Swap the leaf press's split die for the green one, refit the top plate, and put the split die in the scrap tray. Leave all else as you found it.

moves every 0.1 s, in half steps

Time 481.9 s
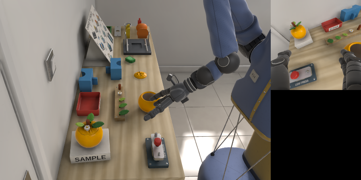C536 R523676455424565499524530592152t500408677i515590678m485590678e576542530

R503498499
E490502
E464506
E430511
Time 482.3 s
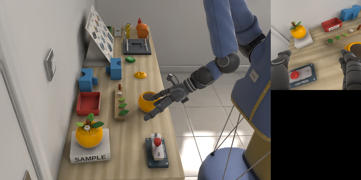C536 R523676456424565499524530592152t500408677i515590678m485590678e576542530

E401516
E387519
E394518
E421513
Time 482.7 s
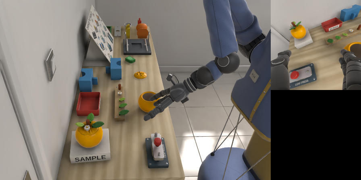C536 R523676456424565499524530592152t500408677i515590678m485590678e576542530

hold
hold
hold
hold
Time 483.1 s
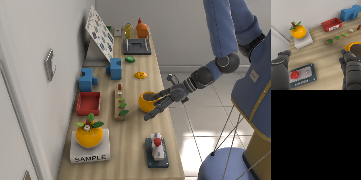C536 R523676456424565499524530592152t500408677i515590678m485590678e576542530

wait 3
R502494498
R502486498e496492501
R502474498e496480499
R504462497e496468499
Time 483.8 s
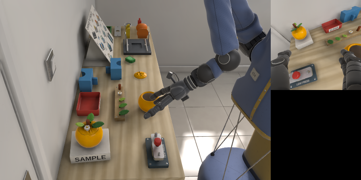C536 R523672455424565499524530592152t500408677i515590678m485590678e576539530

R504454499e496462503
R502444500e499456508
R502446500e499456506
R502452498e496460503
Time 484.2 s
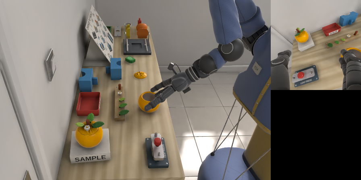C536 R523662456424565499524530592152t500408677i515590678m485590678e577530531

R502456498e496462501
R502458498e496462499
R502456500e496462499
R502454498e494460501
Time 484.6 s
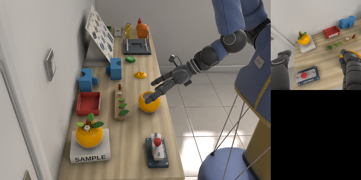C536 R523653456424565499524530592152t500408677i515590678m485590678e577521531

R504454497e494460501
R504454497e496460501
R502456500e496462501
R502456500e496462501
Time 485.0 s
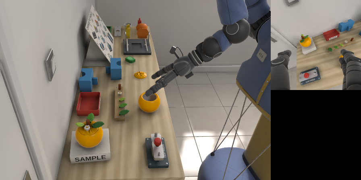C536 R523644456424565499524530592152t500408677i515590678m485590678e577512531

R502456498e494462501
R504456497e494462499
R504456497e496460499
R504458497e496460499
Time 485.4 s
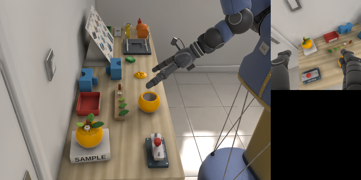C536 R523635455424565499524530592152t500408677i515590678m485590678e577503531

R502462498e493464495
R502474500e491474495
R502486500e492488497
hold
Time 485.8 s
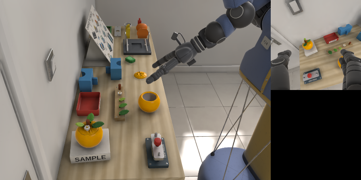C536 R523631456424565499524530592152t500408677i515590678m485590678e576497530

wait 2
R504496497
Rt500502500i500498500m500498500
R505504491502496500500t500511500i500489500m500489500
R506512483506488499500t500512500i500488500m500488500
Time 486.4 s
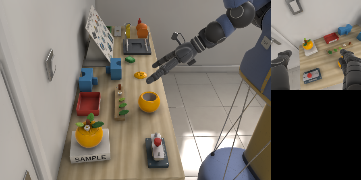C536 R523631455424565498523529593151t500412677i515586679m485586679e576497530

R507526475512476498500t500510499i500489499m500490499
R508536467518462500500t500508499i500490499m500490499
R510550458522452501500t500506500i500489500m500489500e466532501
R512556454523446503500t500506500i500488500m500488500e462538501
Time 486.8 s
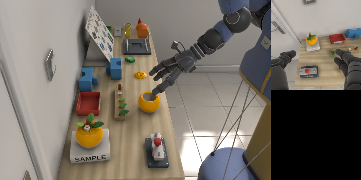C536 R524639448426566488499518598123t500425677i515571678m485571678e571501529

R514564454523444507500t500507500i500488500m500488500e455544498
R512566454523442509500t500507500i500488500m500488500e452548500
R514570452522442513500t500508500i500490500m500489500
R514570452520442515500t500508500i500495500m500495500
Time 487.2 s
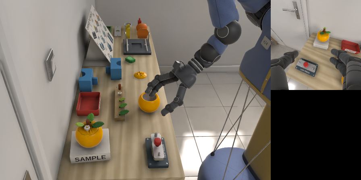C536 R526653438430565470460499592100t500433677i515556678m485556678e563511526

R514572454517442518500t500509500i500496500m500496500
R510572456515444518500t500509500e433578527
R511568460511450519500t500501500i500496500m500496500e418596551
R511562464506456515500i500499500m500499500e402624584
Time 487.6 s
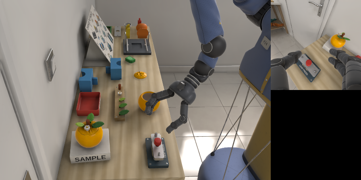C536 R529668429437560452430481569087t500443677i515552678m485552678e550526529

R509548475502470512500t500503500e411622587
R504532487499482506500t500508500i500495500m500495500e440592567
R505518493t500501500i500501500m500501500e467556541
R505510495500496502500t500501500e483532522
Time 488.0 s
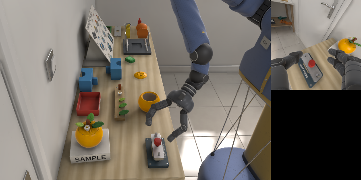C536 R529677425441557443422477558081t500446677i515550678m485550678e537544540

R504506497e491518511
R502502498500500500500
Rt500501500
hold
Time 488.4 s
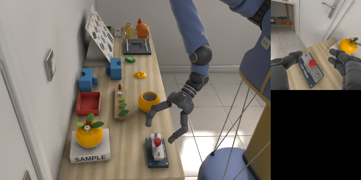C536 R529678425441557443422476557084t500445677i515552678m485552678e537545541

hold
hold
R504496497
R504494497
hold
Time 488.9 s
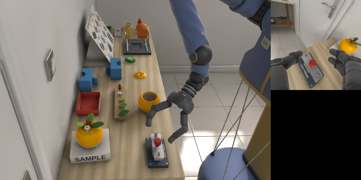C536 R529677425441557443422476557084t500446677i515552678m485552678e537545541

R504496497
hold
hold
R500516498t500505500i500495500m500495500
R498534498t500512500i500488500m500488500
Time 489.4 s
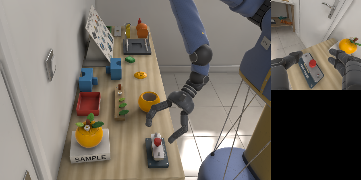C536 R529678425441557443422476557082t500447677i515552678m485552678e536546540

R497548496t500512500i500488500m500488500e468572516
R499550496t500512500i500488500m500488500e462590531
R500546500498500500500t500512500i500488500m500488500
R502534500t500512500i500488500m500488500
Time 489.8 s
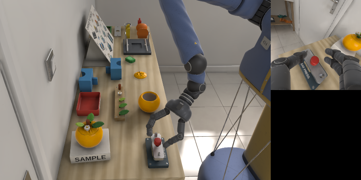C536 R528689425441557443422476558052t500462677i515537678m485537678e530561543

R504520497t500513500i500488500m500488500
R504510497t500513500i500488500m500488500
Rt500512500i500488500m500488500
Rt500504499i500497499m500497499
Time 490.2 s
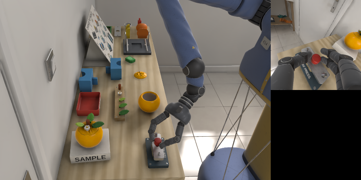C536 R528692425441557443422476558022t500478677i515522678m485523679e530564543

Rt500508496i500494497m500493497
Rt500516492i500490495m500487494
R504498497t500520491i500487495m500483494
Rm500483494
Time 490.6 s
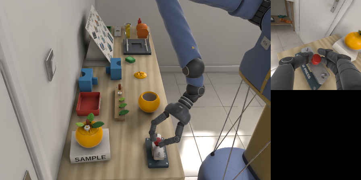C536 R528692425441557443422476558013t500482675i515512674m485523678e530564543

Rt500519492i500493498m500479493
R504494497504502501500i500495499m500478493
R505486495506504503500
R505474495m500476492
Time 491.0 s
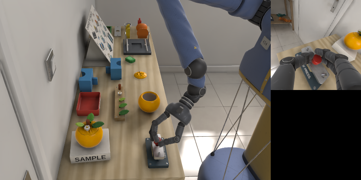C536 R529692424440558445423474558008t500484674i515505672m485525678e530563540

R504460497
R500446500500500502500t500514495i500501501m500476492
R492446499t500512496i500502502m500478493
R465466495t500511496
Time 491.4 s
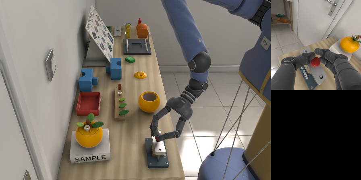C536 R527682424439557445423473558000t500491672i515505673m485515676e532556541

R443498496m500491497
R419526495t500488505i500511505m500510505e485530538
R413540496e484540530
R443530496
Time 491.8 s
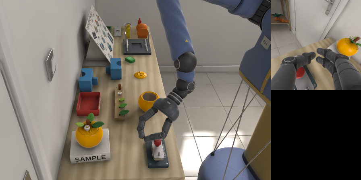C536 R512686423439558446423473558006t500485675i515514677m485514677e530559548

Ri500503501
hold
Rt500499500i500501500m500502500
R506494499t500490500i500510500m500510500
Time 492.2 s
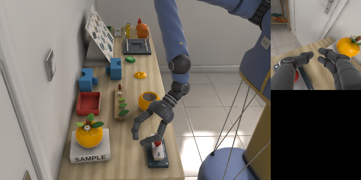C536 R510687423439557445423473558013t500481677i515517678m485517678e530561549

R514490500t500482500i500518500m500518500
R520486499t500476500i500524500m500524500
R524484499t500479500i500522500m500521500
R526484500500500498500m500514500
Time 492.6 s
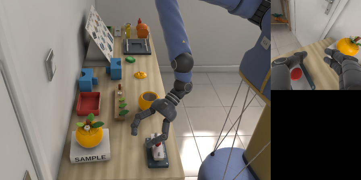C536 R513685423439557445423473558059t500458677i515540678m485540678e530559548

R526486500
R526488500
R526490500498498500500
R528490500
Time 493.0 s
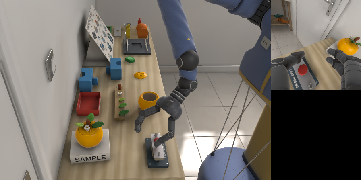C536 R518683424440557445423475558072t500452677i515547678m485546678e531558548

R526490500
R528492500500500498500
R528494500
R528496500
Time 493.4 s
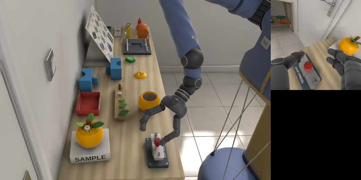C536 R523682424440558444422476558072t500452677i515547678m485546678e531557548

R528496500500498500500
R524502501
R518508500498500500500
R512512498
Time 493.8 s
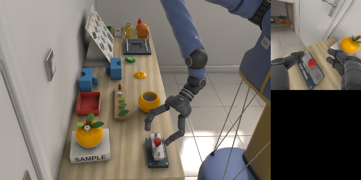C536 R528683425441557443422476557072t500452677i515547678m485546678e531558546

R508510497
R504504497
Re500500502
R502498500
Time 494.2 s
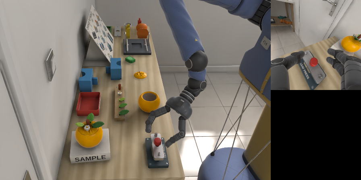C536 R528684425441557443422476558072t500452677i515547678m485546678e531559545

hold
Rt500502500i500498500m500498500
R502508500t500510500i500490500m500490500
R502524500t500512500i500488500m500488500
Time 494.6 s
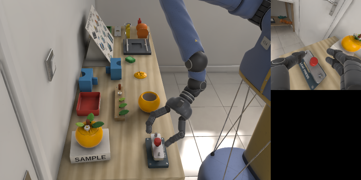C536 R529686425441557443422476558061t500458677i515541678m485541678e531559545

R500532500500500498500t500512500i500488500m500488500
R500532500t500512500i500487500m500487500
R500524500t500513500i500487500m500487500
R504514499t500513500i500487500m500487500
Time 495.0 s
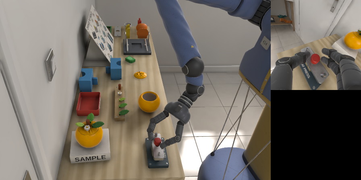C536 R528692425441557443422477558030t500473677i515526679m485526679e529565545

Rt500502499i500498499m500498499
Rt500508497i500493498m500493498
Rt500516494i500489496m500488496
Rt500524490i500482493m500481493
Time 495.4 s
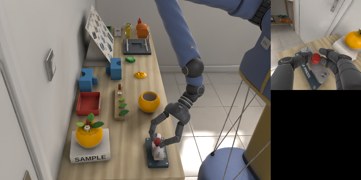C536 R528692425441557443422477558017t500479675i515516676m485523678e529566545

Rt500521491i500486495m500481493
Rt500520491i500491497m500479492
Rm500478492
R502496498504500501500t500519492i500499500
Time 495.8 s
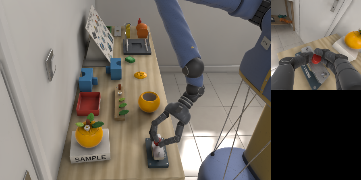C536 R528692425441557443422477558010t500481675i515504671m485523678e529565545

R504490497507502505500
R503478496
R504464497503502504500t500517493i500501501
R500452500
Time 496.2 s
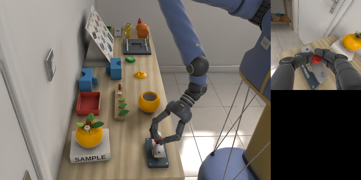C536 R529688425439558445423474558010t500482675i515505672m485524678e530562542

R496444499
R473460496t500515494i500501500m500479492
R447488495e497498535
R423518494t500514494i500502500e489522538
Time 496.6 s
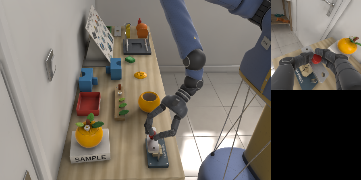C536 R521682424439558446423473558010t500482675i515505672m485524678e531557546

R411536496500500500500e485536536
R415550495e483546526
R425558496t500516494i500499500m500477492
R449556497
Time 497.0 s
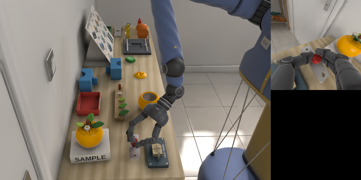C536 R503694423439558446423473558011t500482675i515506672m485524679e528565550

R474546500
R492532499
R502522500t500513495i500500501m500477492
R504510499t500512495i500501501m500479492
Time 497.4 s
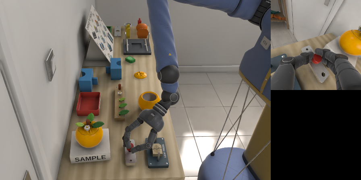C536 R501701424439558446423473558010t500482675i515506673m485525679e527571550

Rt500512496i500502501m500479493
Rt500511496
Rt500510496i500502501
R502500498t500509497m500481494
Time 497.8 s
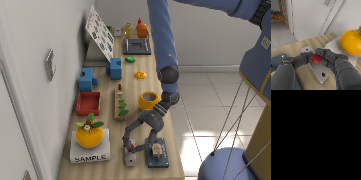C536 R501701423439558446423473558012t500482676i515508674m485524679e527572550

R502498498t500504498i500501500m500492497
R502496500t500500499i500499500m500501500
R502494500t500499500i500501500m500502500
Rt500498500i500503500m500503500
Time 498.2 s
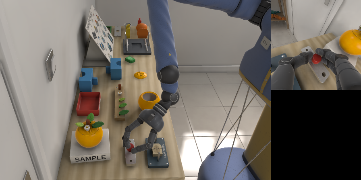C536 R501700424439558446423473558015t500480676i515508674m485526679e527572550

Rt500497500i500504500m500504500
Rt500490500i500515502m500508499
R502488498t500482500i500525503m500515499
R502476498t500476500i500532503m500521499
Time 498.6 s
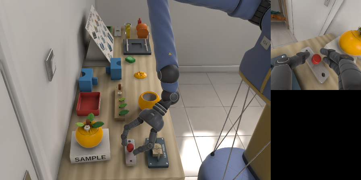C536 R501699423439558446423473558044t500466676i515527676m485538678e527571550

R508460499503498495500t500477501i500529503m500520500
R516448500509492491500i500520501m500511500
R526452498520484481500
R536466499528476472500
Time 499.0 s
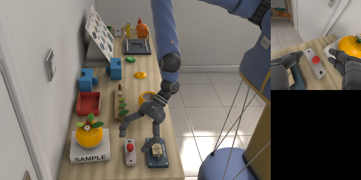C536 R505690424449568447417476549082t500447677i515551678m485552678e529561553

R542478498536472467500
R546488500542472466500
R546494498544472468500
R548500498544470470500
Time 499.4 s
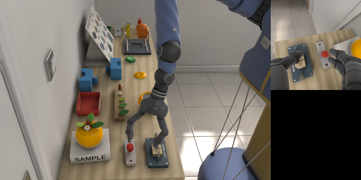C536 R514689424476589462404485525082t500447677i515552678m485552678e534549547

R546504498547470473500e528466405
R548510496547470475500e533474383
R544512494544472480500
R538516495538478485500
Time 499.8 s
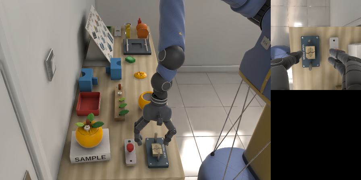C536 R524692424496599488400496502082t500447677i515552678m485552678e541543527

R526516498529484490500
R516518498519490493500
R508516499
R506512499504498499500
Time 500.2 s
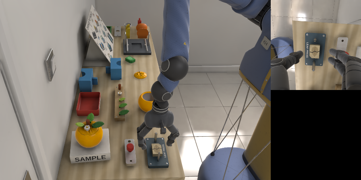C536 R527695424501600499400501496082t500447677i515552678m485552678e545544514

R502506500
hold
hold
R506514499t500501500i500498500m500498500
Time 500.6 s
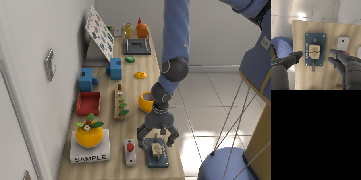C536 R527696424500600500400500495082t500447677i515552678m485552678e545544513

R510530499500498502500t500510500i500490500m500490500
R510536499t500512500i500488500m500488500
R506530499t500512500i500488500m500488500
R502520500t500512500i500488500m500488500
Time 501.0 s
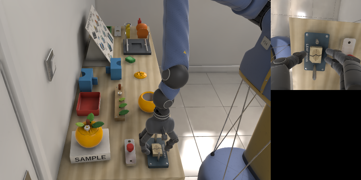C536 R528704424500600500400500494058t500459677i515540678m485540678e544548511

R502512500t500513500i500488500m500488500
Rt500512500i500488500m500487500
Rt500505498i500499499m500498499
Rt500508498i500497499m500496499
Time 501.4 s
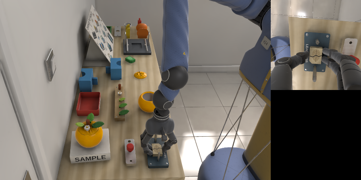C536 R528704424500600500400500494039t500468677i515530678m485529678e543550511

Rt500509498i500495499m500494499
Ri500493499m500494499
Rt500508498m500493499
Rt500509498i500493499m500492498
Rt500510497
Ri500492498m500492498
R502496500t500511497m500491498
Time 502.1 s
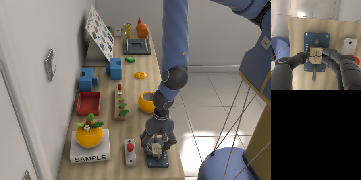C536 R528704424500600500400500494035t500471676i515529678m485528678e543550511

R504490499t500512497i500491498
R510478499t500513496i500490497m500490497
R522468499
R545456504500502500500t500514496i500489497m500488497
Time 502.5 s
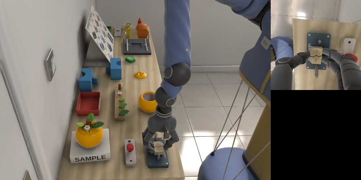C536 R531700424500600500400500494035t500471676i515529678m485528678e544547512

R564448513500506500500
R572450527500514500500t500515495i500488496
R566462541500524500500t500516495i500487496m500487496
R541482561500538500500t500517494
